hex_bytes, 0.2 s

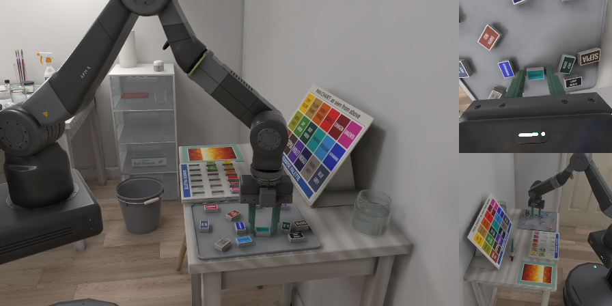R 84 468 691, 0 100 0, 100 0 4, 39. Base. Camera 1292, 1 39 92, 100 -2 0

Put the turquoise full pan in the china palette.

7FD7FF805800800800C2B800800800
